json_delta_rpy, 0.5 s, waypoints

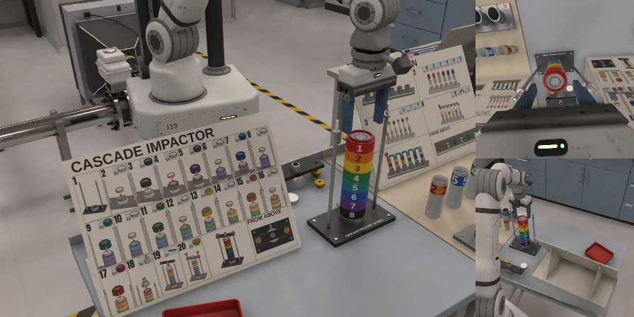R 553 292 256, 1 1 -100, 22 -98 0, 73. Base. Camera 1304 -193 683, -83 24 -51, 30 95 -3

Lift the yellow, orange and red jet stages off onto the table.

{"arm": {"position": {"x": 0.1, "y": 0.2, "z": -87.3}}, "base": {"forward": -0.1, "left": 0.0, "turn_left": 0.0}}
